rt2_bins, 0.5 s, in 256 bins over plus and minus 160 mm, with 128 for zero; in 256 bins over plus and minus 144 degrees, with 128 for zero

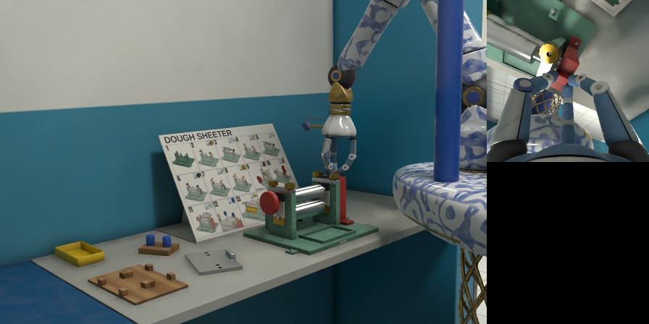R 289 270 154, -3 7 -100, 48 -87 -8, 12, tips 0 -26 150, 8 3 147, -6 3 146. Base. Camera -1122 774 407, 97 -17 -15, -18 -98 -3

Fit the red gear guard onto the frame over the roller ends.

0 128 128 128 128 128 128 208 128 111 129 135 134 130 120 136 131 128 128 128
